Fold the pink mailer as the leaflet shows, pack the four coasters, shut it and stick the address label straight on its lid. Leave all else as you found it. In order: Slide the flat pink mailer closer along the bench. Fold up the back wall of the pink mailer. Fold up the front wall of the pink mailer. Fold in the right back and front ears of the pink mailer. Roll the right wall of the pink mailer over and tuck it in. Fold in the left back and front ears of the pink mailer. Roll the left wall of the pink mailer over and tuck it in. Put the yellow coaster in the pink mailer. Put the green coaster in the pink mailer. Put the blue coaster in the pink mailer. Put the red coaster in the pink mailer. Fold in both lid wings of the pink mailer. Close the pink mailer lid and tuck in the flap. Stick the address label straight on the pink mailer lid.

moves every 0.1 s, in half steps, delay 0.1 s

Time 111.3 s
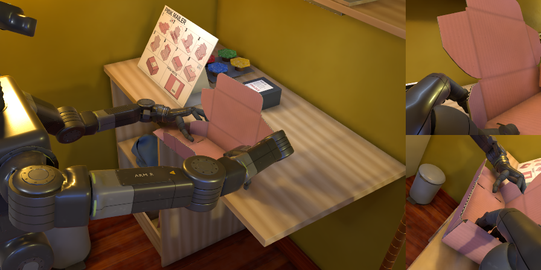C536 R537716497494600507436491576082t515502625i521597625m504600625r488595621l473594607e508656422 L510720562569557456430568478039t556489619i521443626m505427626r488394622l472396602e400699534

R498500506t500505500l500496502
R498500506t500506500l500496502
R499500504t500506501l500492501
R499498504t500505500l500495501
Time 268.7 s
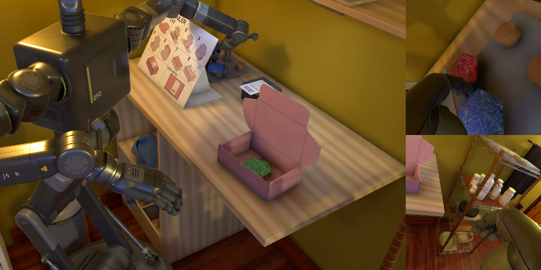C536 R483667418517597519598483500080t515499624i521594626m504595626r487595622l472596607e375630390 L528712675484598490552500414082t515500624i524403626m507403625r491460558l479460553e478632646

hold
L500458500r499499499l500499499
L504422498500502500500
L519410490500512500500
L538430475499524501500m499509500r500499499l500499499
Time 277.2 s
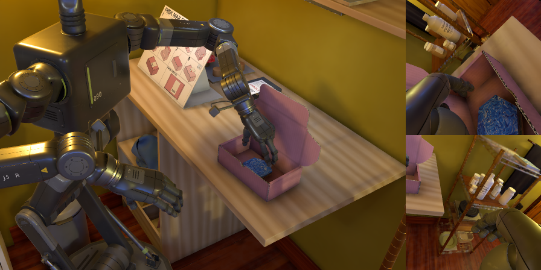C536 R483668418517597519599483500080t515499624i521594626m504595626r487595622l472596607e375630390 L552701513515598513438499578096t515512623i524394624m506393625r490459566l478461559e521645604

L436464560510474531500e489468530
L430474566510472533500e485474532
L426480568510472533500e481480537
L426480568510472533500
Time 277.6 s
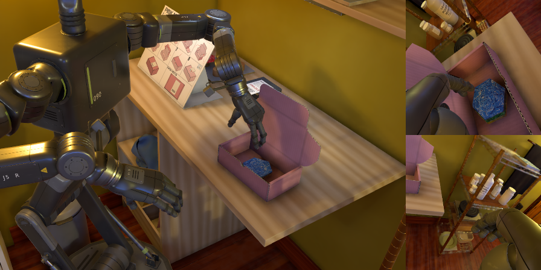C536 R483668418517597519599483500080t515499624i521594626m504595626r487595622l472596607e375630390 L541693523496598519428484568096t515512623i524394624m506393625r490459566l478461559e519639610

L425480570510472533500
L425480570510472533500
L428482572510472533500
L433482572512472535500
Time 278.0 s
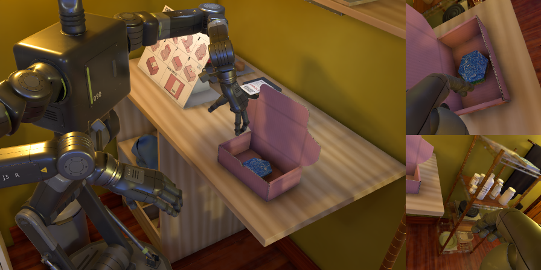C536 R483668418517597519599483500080t515499624i521594626m504595626r487595622l472596607e375630390 L526689536473594522423465553096t515512623i524394624m506393625r490459566l478461559e514636618

L446484573510472533500
L465488573509470529500
L484492575508466518500
L502494576507462507500
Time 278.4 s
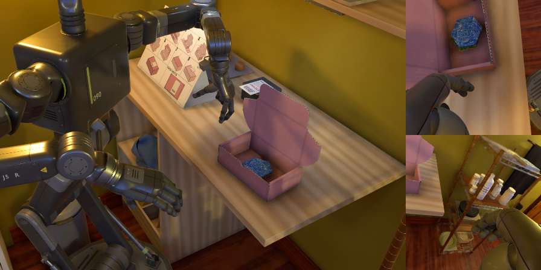C536 R483668418517597519598483500080t515499624i521594626m504595626r487595622l472596607e375630390 L514685549451585520424447536096t515512623i524394624m506393625r490459566l478461559e506635627

L517496577507460498500
L533498577507458495500
L543498578507458493500
L548498578507458493500
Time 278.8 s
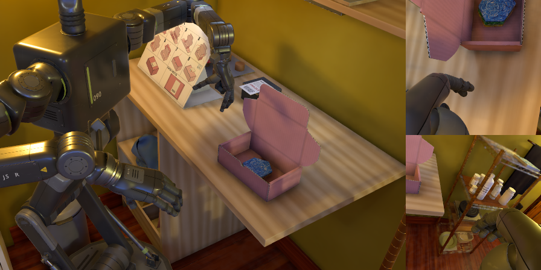C536 R483668418517597519598483500080t515499624i521594626m504595626r487595622l472596607e375630390 L516685563445583510418444514096t515512623i524394624m506393625r490459566l478461559e495633636

L551500578507458493500
L551500578507458493500
L551500578507458493500
L548500578507458493500
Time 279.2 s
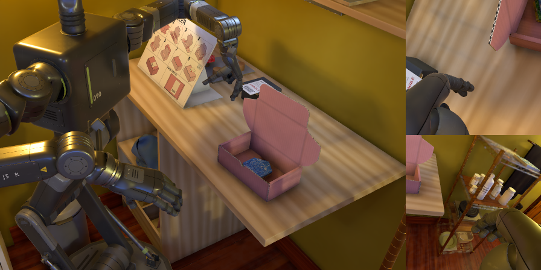C536 R483668418517597519598483500080t515499624i521594626m504595626r487595622l472596607e375630390 L526685577448585498415448488096t515512623i524394624m506393625r490459566l478461559e486632642

L548500578507458493500
L548500578507458493500
L550500576507458493500
L550500576507458493500
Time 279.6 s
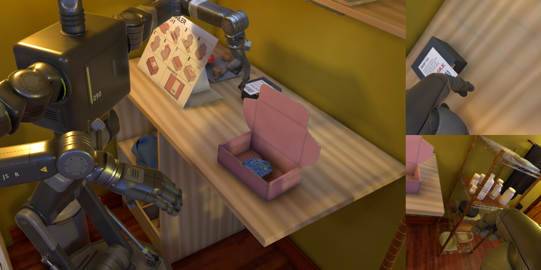C536 R483668418517597519598483500080t515499624i521594626m504595626r487595622l472596607e375630390 L535685592454588488420453463096t515512623i524394624m506393625r490459566l478461559e481631644

L547500577507458493500
L543502578507458493500
L537506581509460492500
L536508589515462492500
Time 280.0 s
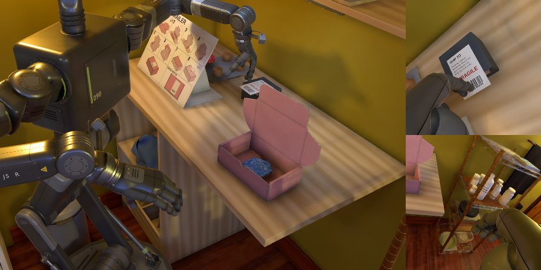C536 R483668418517597519598483500080t515499624i521594626m504595626r487595622l472596607e375630390 L544685606462590480431458441096t515512623i524394624m506393625r490459566l478461559e479630645

L532512596522464493500
L530516602525464493500
L526520603527466494500
L523522606527466494500
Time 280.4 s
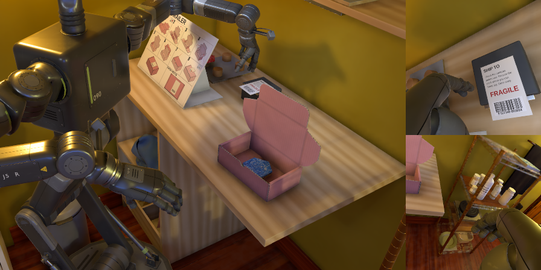C536 R483668418517597519598483500080t515499624i521594626m504595626r487595622l472596607e375630390 L551688624471594482447469421096t515512623i524394624m506393625r490459566l478461559e478630645

L519522605528466496500
L513520603528466496500
L502518600525466496500
L487514598522464496500
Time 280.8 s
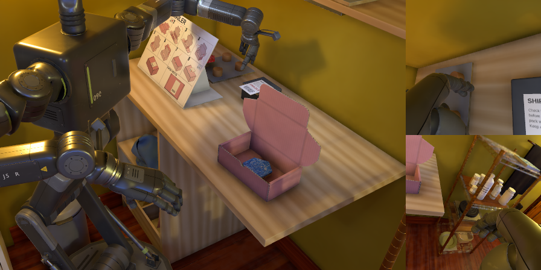C536 R483667418517597519598483500080t515499624i521594626m504595626r487595622l472596607e375630390 L554692645477597493465485407096t515512623i524394624m506393625r490459566l478461559e480631645

L467510597517462499500
Re500498500 L449504591510460501500e478500510
L431502586504458501500e468498515
L421500582503458500500e460496515
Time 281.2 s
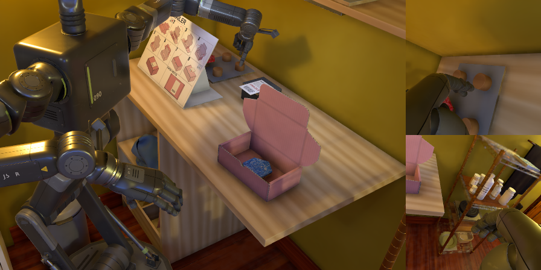C536 R483667418517597519598483500080t515499624i521594626m504595626r487595622l472596607e375630390 L550695663479598498489496401096t515512623i524394624m506393625r490459566l478461559e479631645

L416498583503458503500e461492514
L416496583503456503500e462492512
L416496583503456503500
L415498580504456501500
